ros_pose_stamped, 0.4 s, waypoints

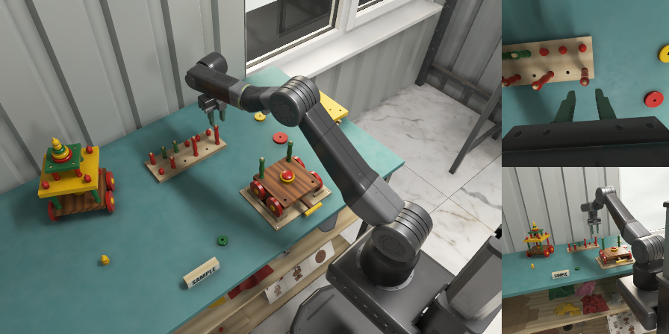R 777 50 144, -1 0 -100, -6 -100 0, 33. Base. Camera -104 663 1131, 49 -43 -76, -66 -75 0
pose: {position: {x: 0.7775, y: 0.0505, z: 0.1444}, orientation: {x: -0.999, y: 0.032, z: 0.003, w: 0.000}}
gripper: {position: 0.0328}
base: {forward: 0.0000, left: 0.0000, turn_left: 0.000}

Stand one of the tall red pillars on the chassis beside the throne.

pose: {position: {x: 0.7896, y: 0.0502, z: 0.1325}, orientation: {x: -0.999, y: 0.032, z: -0.001, w: 0.000}}
base: {forward: 0.0001, left: 0.0000, turn_left: 0.000}
